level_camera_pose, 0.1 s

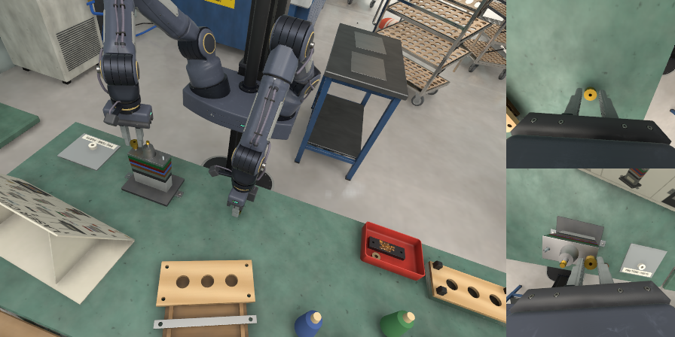R -252 598 617, 0 100 0, -100 0 0, 24. L 69 745 520, 0 100 1, 31 0 95, 32. Base. Camera 1576, 11 73 68, 99 -16 0
R437650404500600500400500500024 L517686380500600501531500595032 B500500500

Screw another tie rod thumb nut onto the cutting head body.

R437650404500600500400500500000 L517687380500600500531500595032
